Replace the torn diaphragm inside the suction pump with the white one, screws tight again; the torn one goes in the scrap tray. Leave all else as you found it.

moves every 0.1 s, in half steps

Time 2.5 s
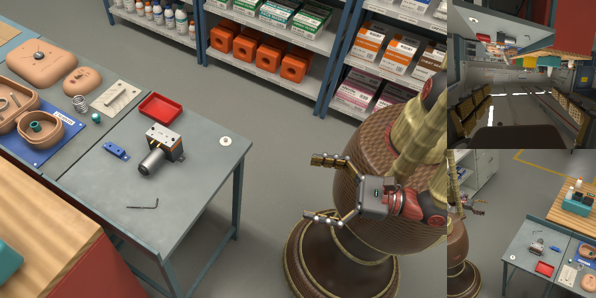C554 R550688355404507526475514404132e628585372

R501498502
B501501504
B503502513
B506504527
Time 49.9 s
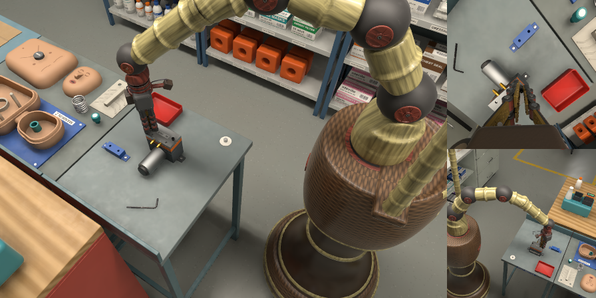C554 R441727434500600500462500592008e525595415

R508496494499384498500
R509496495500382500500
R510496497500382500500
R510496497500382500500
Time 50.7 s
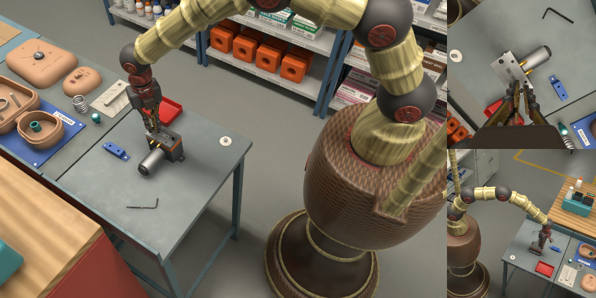C554 R443727433500600500416500446008e526593414

R508496504500390500508
R507496502500430500500
hold
hold
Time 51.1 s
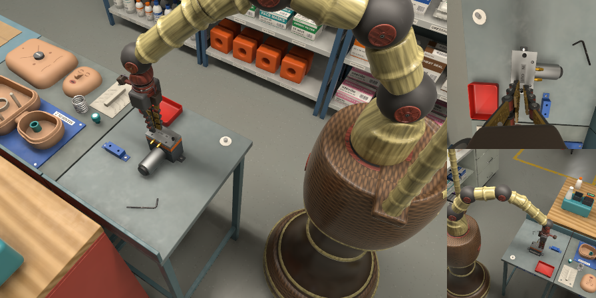C554 R443727434500600500455500411008e527593415

hold
R503496500500500500500
R501496502500508500500
R500498500500548500500
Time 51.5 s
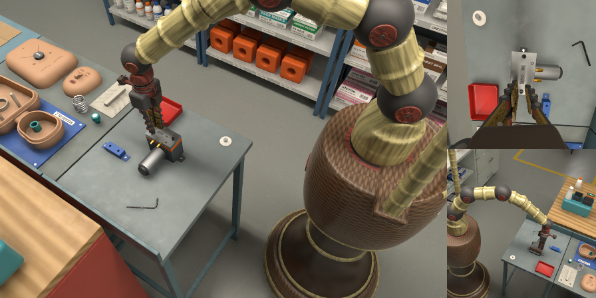C554 R444727433500600500453500412016e527593415

R499498498500592500500
R497496497500614500500
R497494497500616500500
R497494500500616500500
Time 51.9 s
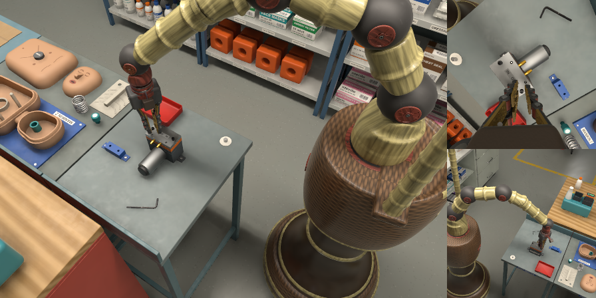C554 R443727433500600500405500469016e526594414

R497496500500618500500
R497498503500618500500
R497498503500616500500
R498496504500616500500
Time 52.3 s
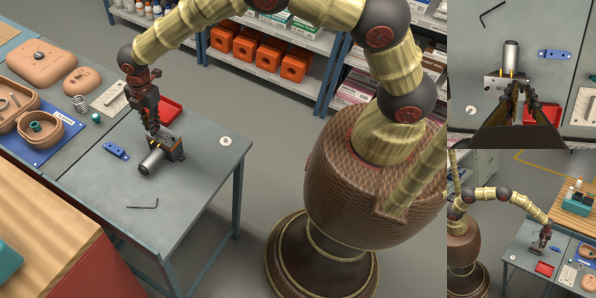C554 R441727433500600500415500553016e525595414

R499496506500616500500
R501496507500616500500
R502496506500618500500
R502496506501618502500
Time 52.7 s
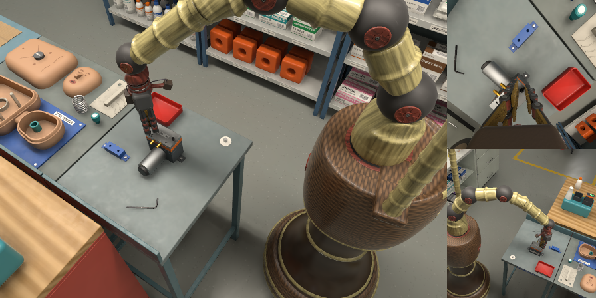C554 R441727434501600500486500599016e525595415

R502496506501616502500
R505496506498616501500
R506496508498616501500
R508496507500616500500
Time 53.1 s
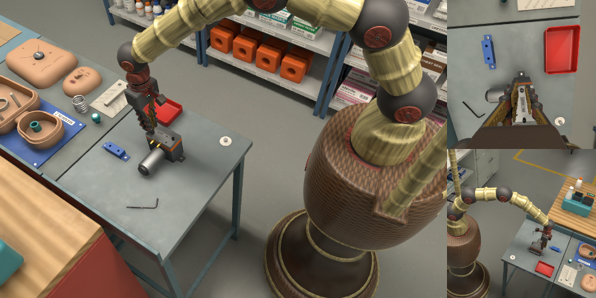C554 R441727435500600500558500581016e525595416

R508496504500618500500
R508496504500618500500
R510496502500616500500
R508496501500616500500
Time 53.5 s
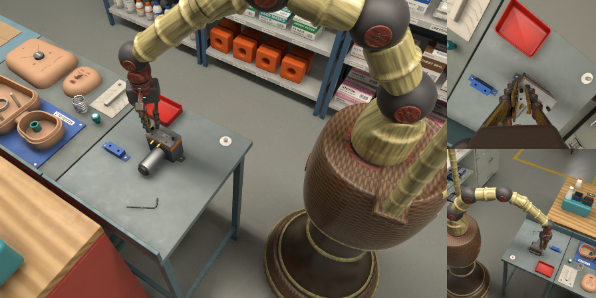C554 R442727436500600500600500497016e525594416

R509496498498616501491
R509496498498618501500
R509496498500610500500
R504498499500568500500
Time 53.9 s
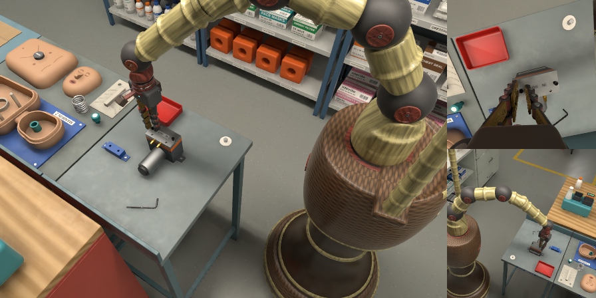C554 R443727435500600499563500423016e526593416

R502498499500524500500
hold
hold
hold
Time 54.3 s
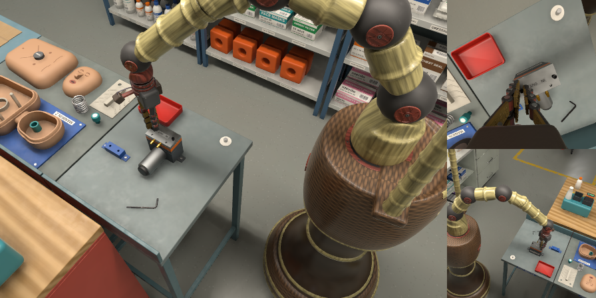C554 R443727435500600500555500416008e526593416

hold
R503496503500452500497
R501496504500404500500
R500496503500384500500
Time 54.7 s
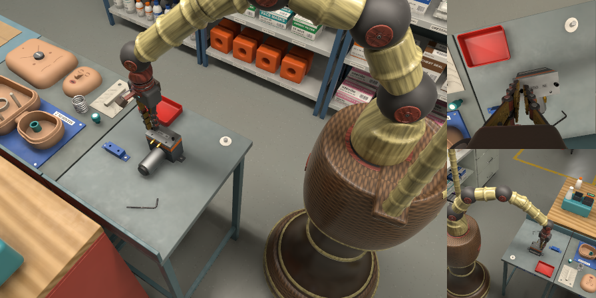C554 R443727435500600500580500440008e526594416

R498496501500382500500
R497496500500382500500
R497496500500384500500
R497496497500384500500
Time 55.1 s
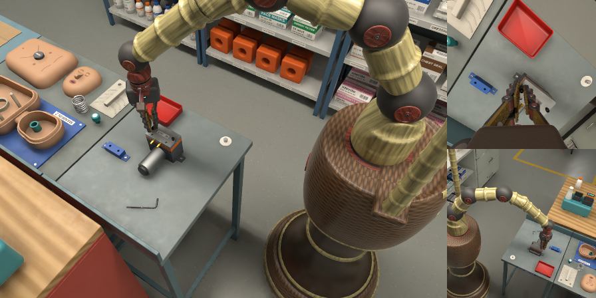C554 R442727436500600500599500512008e525594416

R497496497500384500500
R499496496498382501500
R501496494498382501500
R502496493500384500500
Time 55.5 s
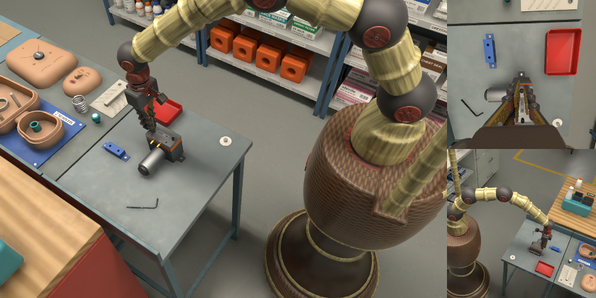C554 R441727435500600500545500589008e525594415

R502496493500384500500
R504496492500384500500
R505496493500382500500
R508496494499382498500
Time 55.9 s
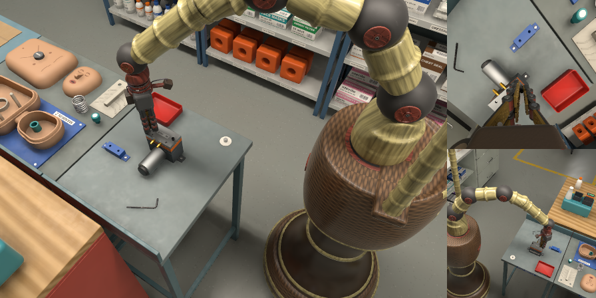C554 R441727434500600500461500592008e525594415

R508496494499384498500
R509496495500384500500
R510496497500384500500
R510496497500384500500
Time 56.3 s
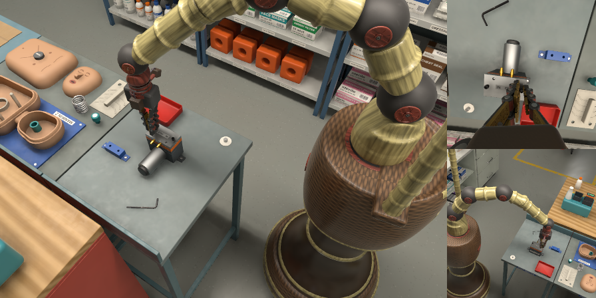C554 R442727433500600500404500529008e525593414

R510496500500382500500
R510496500500382500500
R510496502500384500500
R510496502502384499500
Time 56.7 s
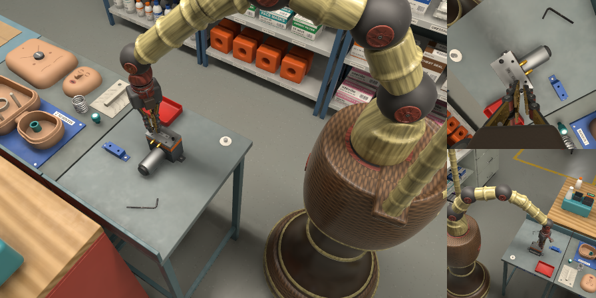C554 R443726433499600500411499455008e526593415

R508496504502392499508
R507496502500432500500
R506496501499474498500
hold
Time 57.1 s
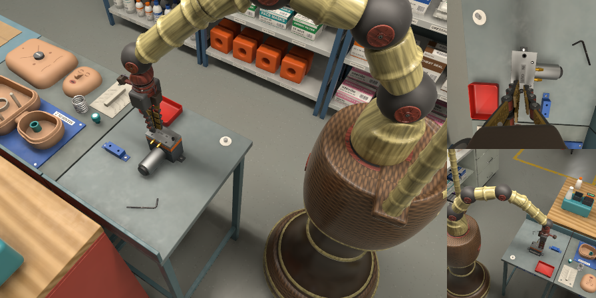C554 R444726433500600500455500411012e526592415

hold
hold
R501496502501510502500
R500496500501550502500
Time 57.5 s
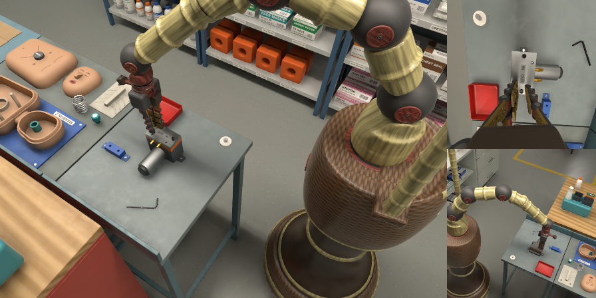C554 R443726433500600500453500412016e526593415

R500496497500592500500
R499496496498612501500
R497498497498616501500
R497496500500616500500
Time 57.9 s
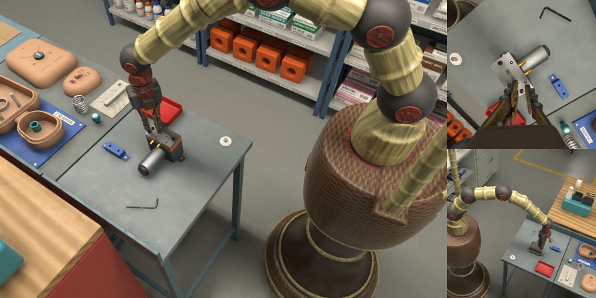C554 R443726433500600500409500459016e526593414

R496496501500616500500
R496496501500616500500
R500498503500618500500
R498496504500618500500
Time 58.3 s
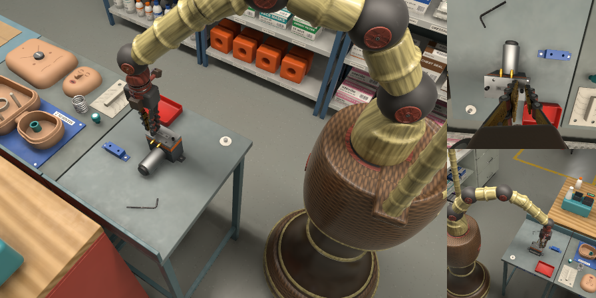C554 R441727433500600500415500553016e525594414

R499496506500616500500
R499496506498616501500
R501496507498616501500
R503496507500618500500
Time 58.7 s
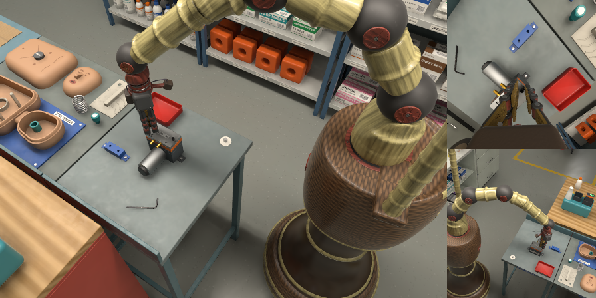C554 R441727434500600500475500597016e525594415

R503496507500618500500
R505496506500616500500
R505496506500616500500
R507496505500616500500
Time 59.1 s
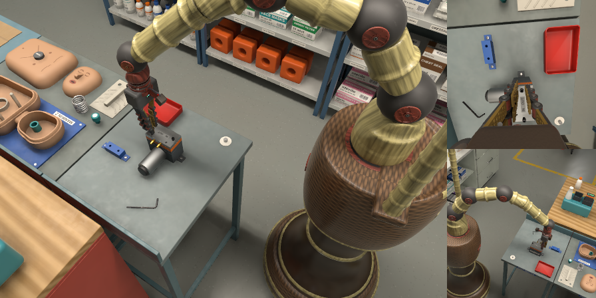C554 R441726435500600500567500575016e525594416

R508496504500616500500
R510496502500618500500
R510496502498618501500
R508496501498616501500
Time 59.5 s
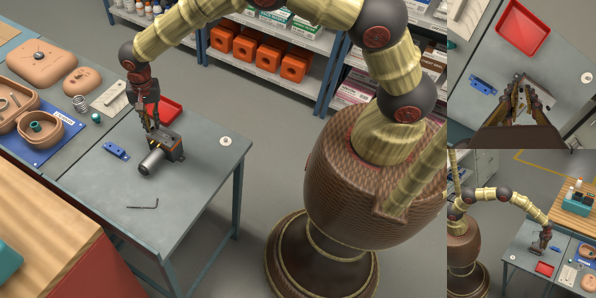C554 R442726435500600500600500507016e525593416

R508496501500616500491
R509496498500616500500
R507496497500608500500
R506496498500568500500
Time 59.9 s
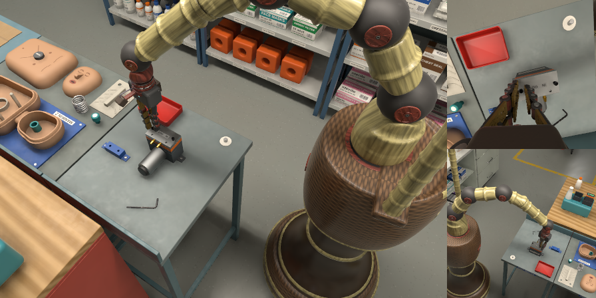C554 R443726435500600500564500423011e526593416

R503496500500526500500
hold
hold
R503498500500498500497
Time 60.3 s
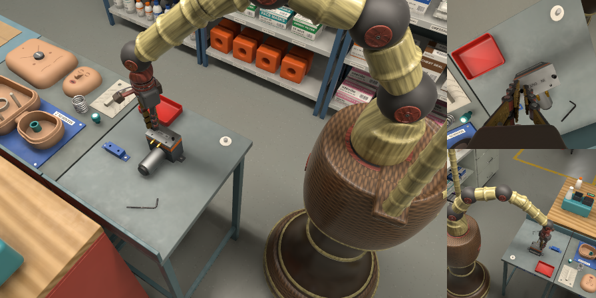C554 R443726435500600500554500416008e526593416

hold
R504498499500500500500
hold
hold
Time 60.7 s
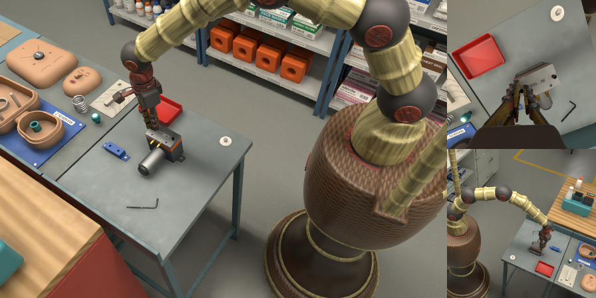C554 R443726435500600500555500416008e526593416

R501498502500452500500
R500496503500402500500
R498496504500384500500
R498498501500382500500
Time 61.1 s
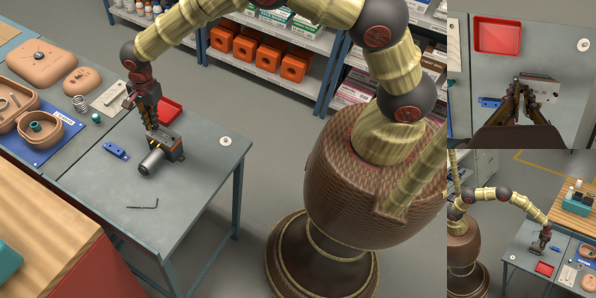C554 R442726436500600500595500468008e525593416

R497496500500382500500
R497496500500382500500
R497496497500382500500
R499496496500384500500
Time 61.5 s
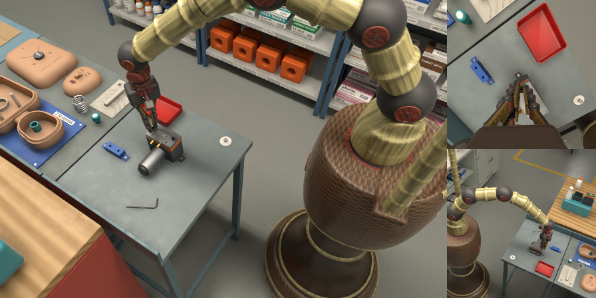C554 R441726436500600500585500553008e525594416

R499496496500384500500
R501498494500382500500
R502496493499382498500
R504496492499384498500
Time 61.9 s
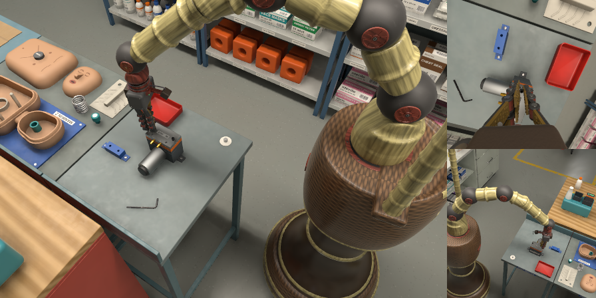C554 R440726434500600500514500599008e524594415

R505496493500384500500
R507498492498384501500
R508498494499384498500
R508498494499382498500
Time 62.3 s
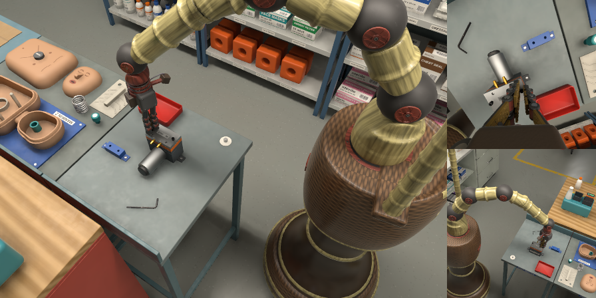C554 R441726433500600500433500575008e525593415

R509496495500382500500
R510496497500384500500
R512498498500384500500
R510498500499384498500
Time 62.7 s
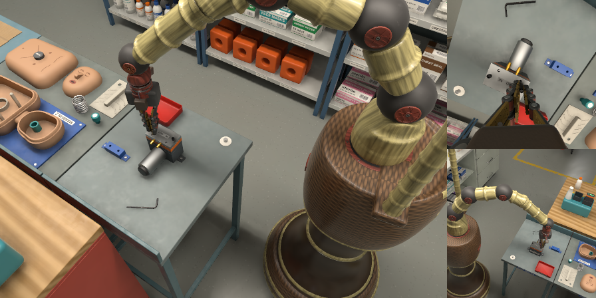C554 R442726433499600500400499497008e525592414

R511498501500384497500
R510498502500382500500
R510496502500382500500
R508496504500392500508
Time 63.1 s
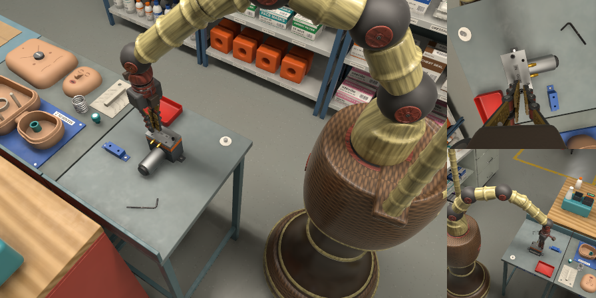C554 R443726433500600500430500428008e526592415

R507496502500432500500
hold
R503498500500496500500
R501496502
